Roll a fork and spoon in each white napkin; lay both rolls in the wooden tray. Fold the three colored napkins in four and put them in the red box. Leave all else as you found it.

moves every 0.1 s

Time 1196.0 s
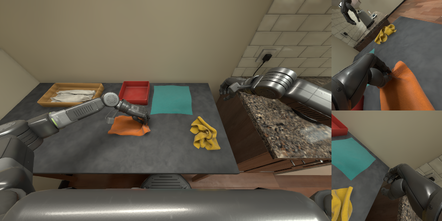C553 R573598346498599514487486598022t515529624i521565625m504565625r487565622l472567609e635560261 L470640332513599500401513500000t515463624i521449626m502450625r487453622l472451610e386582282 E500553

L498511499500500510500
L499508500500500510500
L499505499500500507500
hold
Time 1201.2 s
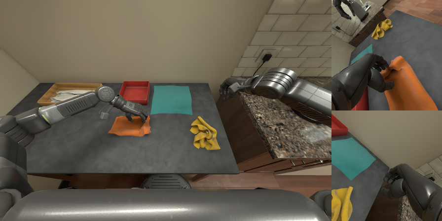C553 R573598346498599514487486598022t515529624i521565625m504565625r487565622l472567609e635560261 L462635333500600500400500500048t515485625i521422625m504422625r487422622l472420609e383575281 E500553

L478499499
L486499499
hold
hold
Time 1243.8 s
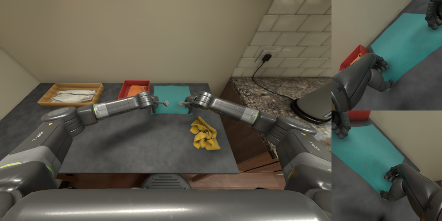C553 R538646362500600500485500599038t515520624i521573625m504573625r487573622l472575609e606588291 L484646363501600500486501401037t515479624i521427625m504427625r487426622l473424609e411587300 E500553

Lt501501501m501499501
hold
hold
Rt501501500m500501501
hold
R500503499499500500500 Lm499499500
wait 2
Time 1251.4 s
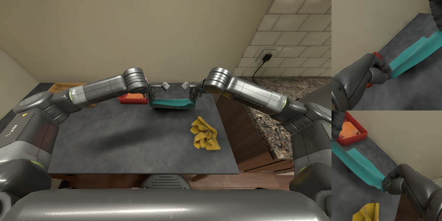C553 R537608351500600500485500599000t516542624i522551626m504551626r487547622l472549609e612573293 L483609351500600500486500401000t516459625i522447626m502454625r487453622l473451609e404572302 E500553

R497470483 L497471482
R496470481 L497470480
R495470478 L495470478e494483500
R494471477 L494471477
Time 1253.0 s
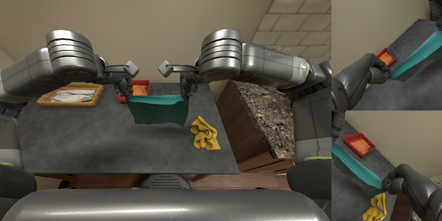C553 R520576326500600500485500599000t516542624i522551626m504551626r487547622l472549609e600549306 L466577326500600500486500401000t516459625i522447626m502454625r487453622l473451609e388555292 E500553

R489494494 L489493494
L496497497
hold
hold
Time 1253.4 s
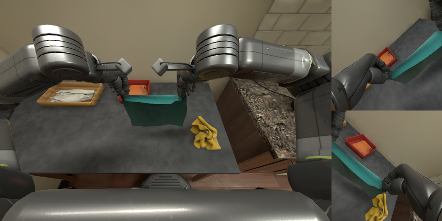C553 R517575324500600499485501599000t516542624i522551626m504551626r487547622l472549609e598544307 L463575324500600500486500401000t516459625i522447626m502454625r487453622l473451609e386554290 E500553

hold
hold
hold
hold
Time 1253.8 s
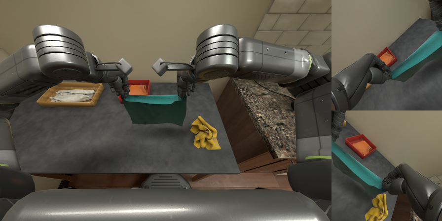C553 R517575325500600499485501599000t516542624i522551626m504551626r487547622l472549609e598544306 L463575324500600499486499401000t516459625i522447626m502454625r487453622l473451609e386554290 E500553

L501499498
hold
R501499499501501500500
hold
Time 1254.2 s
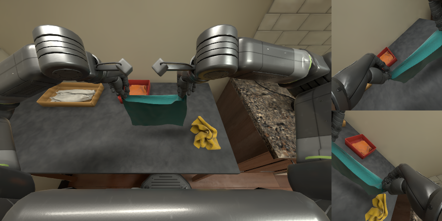C553 R517575325500600500486500599000t516542624i522551626m504551626r487547622l472549609e598544306 L463575324500600499486499401000t516459625i522447626m502454625r487453622l473451609e386554290 E500553

hold
hold
hold
hold
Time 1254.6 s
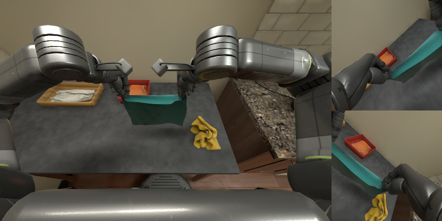C553 R517575325500600500486500599000t516542624i522551626m504551626r487547622l472549609e598544307 L463575324500600499486499401000t516459625i522447626m502454625r487453622l473451609e386554290 E500553

hold
hold
hold
hold
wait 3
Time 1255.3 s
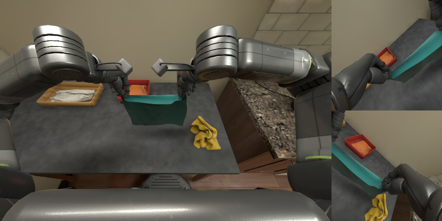C553 R517575325500600500486500599000t516542624i522551626m504551626r487547622l472549609e598544307 L463575324500600499486499401000t516459625i522447626m502454625r487453622l473451609e386554290 E500553

R500505497 L501505497
R500512496 L501512496
R500516495 L501516495
R501516497 L500516496e496505494
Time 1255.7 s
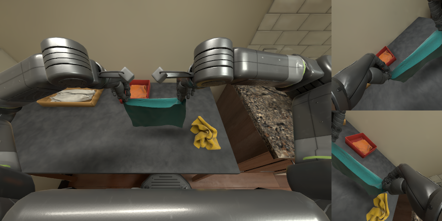C553 R517579324500600500486500599000t516542624i522551626m504551626r487547622l472549609e598546307 L463579323500600499486499401000t516459625i522447626m502454625r487453622l473451609e385556289 E500553

R501516498 L500516498
R501516499 L500516499
R501517502 L501517502
R501516506 L501515506
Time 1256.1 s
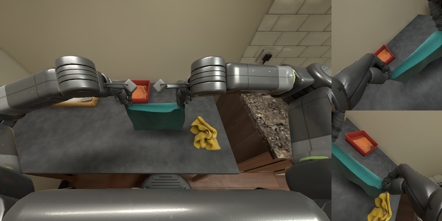C553 R517587324500600500486500599000t516542624i522551626m504551626r487547622l472549609e598551307 L463587324500600499486499401000t516459625i522447626m502454625r487453622l473451609e384560288 E500553

R501516512500500500500 L501515512
R501516517 L501516517
R501516521 L500517521
R501516523 L500516523
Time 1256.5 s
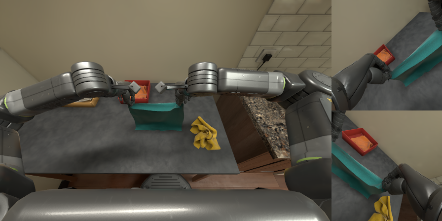C553 R517594331500600500486500599000t516542624i522551626m504551626r487547622l472549609e599555306 L463594331500600499486499401000t516459625i522447626m502454625r487453622l473451609e384564287 E500553

R501517523 L501516523501500500500
R500517522 L501517522
R500517521 L500517521
R500517521 L500517521
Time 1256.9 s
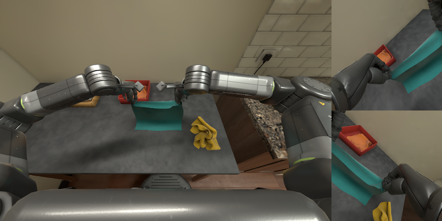C553 R517601340500600500486500599000t516542624i522551626m504551626r487547622l472549609e599559306 L463601340500600499486499401000t516459625i522447626m502454625r487453622l473451609e386567288 E500553

R501516521 L501517520
R501516520e499506500 L501516520
R501515519e497504501 L500515520
R500515518 L500514519
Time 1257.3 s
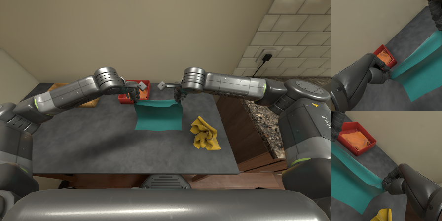C553 R517607348500600500486500599000t516542624i522551626m504551626r487547622l472549609e598562306 L463607347500600499486499401000t516459625i522447626m502454625r487453622l473451609e388570289 E500553

R500514517 L500514517
R500513516 L500514516
R500512515 L501512515e505502504
R500511514 L501511514
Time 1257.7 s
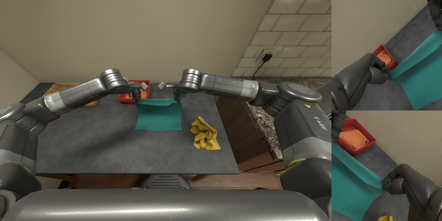C553 R516613355500600500486500599000t516542624i522551626m504551626r487547622l472549609e596565306 L463613354500600499486499401000t516459625i522447626m502454625r487453622l473451609e391573291 E500553

R501511513 L501510513
R501510512 L501511512
R501510511 L500509511
R500508510 L500508510
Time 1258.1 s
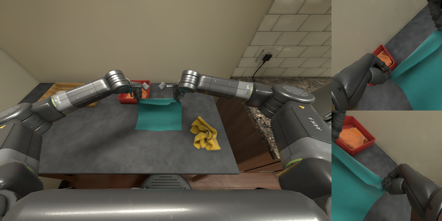C553 R517618360500600500486500599000t516542624i522551626m504551626r487547622l472549609e595567307 L463618360500600500486500401000t516459625i522447626m502454625r487453622l473451609e393574292 E500553

R501505506 L500505506
hold
R501499499
hold
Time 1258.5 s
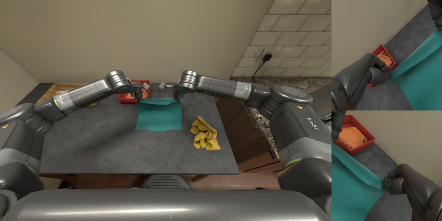C553 R517619362500600500486500599000t516542624i522551626m504551626r487547622l472549609e594568307 L463619361500600500486500401000t516459625i522447626m502454625r487453622l473451609e393575293 E500553

hold
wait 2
R500501495 L500500495
R501503491 L501502491
R501504488 L501503488
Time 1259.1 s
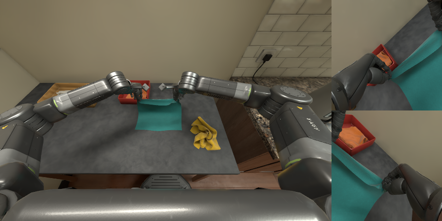C553 R517620360500600500486500599000t516542624i522551626m504551626r487547622l472549609e594568306 L463620360500600500486500401000t516459625i522447626m502454625r487453622l473451609e393575292 E500553

R501504487 L501503487
R500505486 L500504487
R501506486 L501505486
R501507485 L501507486
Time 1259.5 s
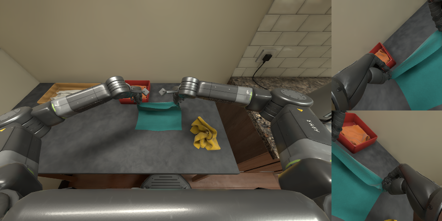C553 R517622356500600500486500599000t516542624i522551626m504551626r487547622l472549609e596570305 L463622355500600500486500401000t516459625i522447626m502454625r487453622l473451609e391576290 E500553

R502508485e504502497 L501508484
R502509484 L501509483
R501509483 L501510483
R501511482 L502511483
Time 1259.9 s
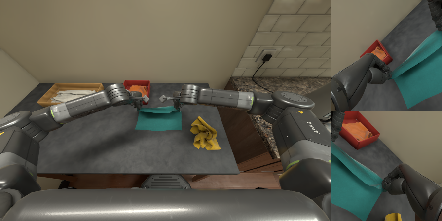C553 R517626350500600500486500599000t516542624i522551626m504551626r487547622l472549609e598572304 L463626349500600500486500401000t516459625i522447626m502454625r487453622l473451609e390579287 E500553

R501512483 L501511483
R501512483 L501512483
R501512483 L501512483
R501511484 L501512484
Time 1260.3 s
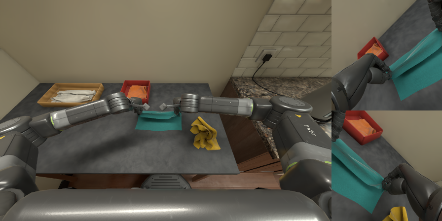C553 R517631343500600500486500599000t516542624i522551626m504551626r487547622l472549609e599575302 L464631343500600500486500401000t516459625i522447626m502454625r487453622l473451609e388581284 E500553

R501511485 L501511485
R501511486 L501511486e497502496
R500510488 L501510488
R500510490 L500509490
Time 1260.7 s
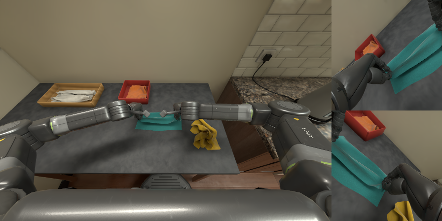C553 R518635338500600500486500599000t516542624i522551626m504551626r487547622l472549609e599578301 L464635338500600500486500401000t516459625i522447626m502454625r487453622l473451609e387582283 E500553

R500510492e500503499 L500509492
R501510494 L500510493
R500509495 L501509495
R500506496 L500506497
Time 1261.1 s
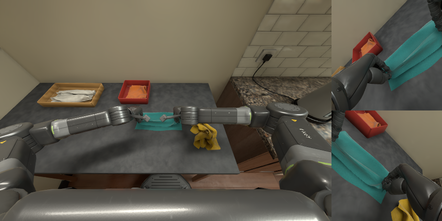C553 R518639336500600500486500599000t516542624i522551626m504551626r487547622l472549609e599580300 L464639336500600500486500401000t516459625i522447626m502454625r487453622l473451609e387584281 E500553

L500502498
R501499499
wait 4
R501499499
hold
hold
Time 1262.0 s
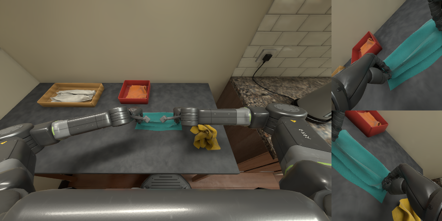C553 R518640335500600500486500599000t516542624i522551626m504551626r487547622l472549609e600580300 L464640335500600500486500401000t516459625i522447626m502454625r487453622l473451609e387584281 E500553

hold
R501497497 L500498497
R501496495 L500497495
R500497493 L500498493
R500501493 L501500493
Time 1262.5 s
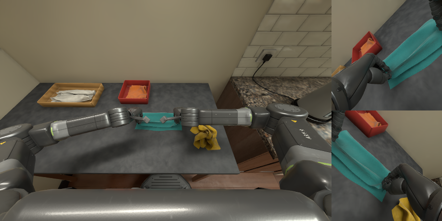C553 R518639334500600500486500599000t516542624i522551626m504551626r487547622l472549609e600580299 L464639334500600500486500401000t516459625i522447626m502454625r487453622l473451609e386584280 E500553

R501504494 L501504494
R501506496 L501507496
R501507498 L500508498
R500507499 L500506499
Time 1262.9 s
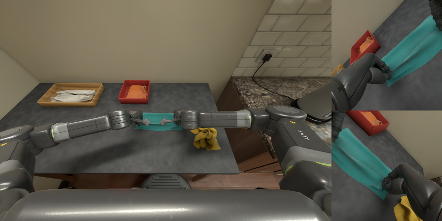C553 R518641333500600500486500599000t516542624i522551626m504551626r487547622l472549609e600582299 L464642333500600500486500401000t516459625i522447626m502454625r487453622l473451609e386586279 E500553

L500503499
L501501499
R501500499
hold
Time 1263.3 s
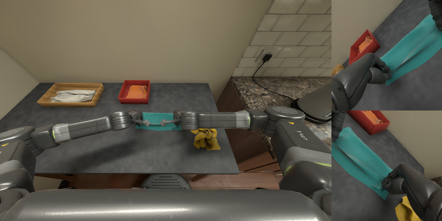C553 R518643333500600500486500599000t516542624i522551626m504551626r487547622l472549609e600583299 L464643333500600500486500401000t516459625i522447626m502454625r487453622l473451609e387586279 E500553

hold
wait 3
Rt504534482
Rt502523489i498489495m501497497r500506500l499505501 Lt502476488i498513494m502502497r500494500l499494501
Rt500500497i499506499m500509499r500513501l499512501 Lt500499497i499493500m501488501r500487500l498485501
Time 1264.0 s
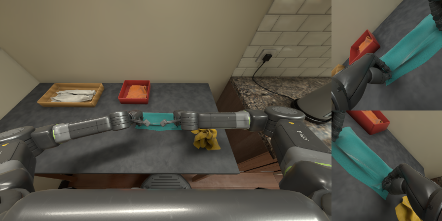C553 R518643333500600500486500599000t516542624i522551626m504551626r487548622l472550609e600583299 L464643333500600500486500401000t516458625i522447626m503453625r487452622l472450610e387586279 E500553

Rt499483500i499516500m500519501r500516500l500519501 Lt499516500i499490499m500478502r500483500l499480500
Rt500480500i499518500m500517500r500518500l501517500 Lt498521501i499484499m501484500r500483500
Rt500482502i500514500r500511499l501509499 Lm501486499l501493499
Rt500493501i500505500m500503500l501505499 Lt499507500i500493500m501494500l501496499
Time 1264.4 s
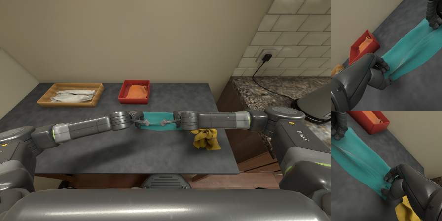C553 R518643333500600500486500599027t515527624i521568626m504569625r487567622l472569610e600583299 L464643333500600500486500401025t515473624i521433625m504434625r487433622l471431610e387586279 E500553

Rt500499500r500502500 Lt500501500i500499500m500497501r500498500
Ri500499500 Ll501498500
Lm500501500
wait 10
R500494500 L500494499
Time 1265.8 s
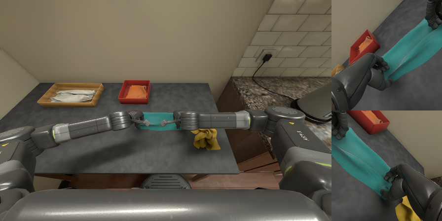C553 R518643333500600500486500599032t515524624i521570626m504570626r487571622l473572609e600583299 L464643333500600500486500401032t515477625i521430625m504430626r487430622l473428609e387586279 E500553

R500488500 L500488499
R500483500 L501482499
R501481499 L501480500
R501480500e502487504 L501479500
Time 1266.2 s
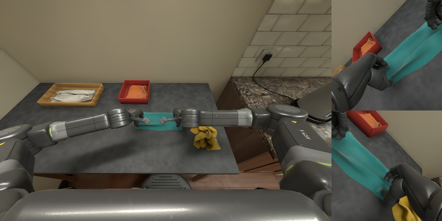C553 R518638333500600500486500599032t515524624i521570626m504570626r487571622l473573609e600580299 L464638333500600500486500401032t515477625i521430625m504430626r487430622l473428609e386584280 E500553

R501479501 L500479501
R500481501 L500481502
R500484501 L500485501
L501490501
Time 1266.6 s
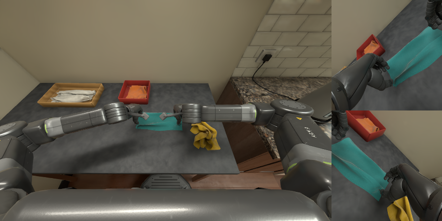C553 R518631334500600500486500599032t515524624i521570626m504570626r487571622l473573609e600576301 L464631333500600500486500401032t515477625i521430625m504430626r487430622l473428609e386582281 E500553

R501496500 L501495500
hold
hold
hold
R506494499 L502498500500504500500t500505500i500495500m500495500r500495500l500494500
